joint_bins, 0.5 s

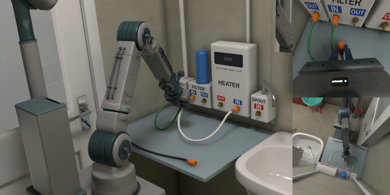R joints -17 28 5 112 78 -3 104, 638 208 935, 63 21 -75, 31 -95 -1, 19. Torso joints 473. Camera -555 -928 1558, 61 72 -33, 74 -67 -10

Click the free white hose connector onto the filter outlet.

128 147 131 95 223 84 74 1 129
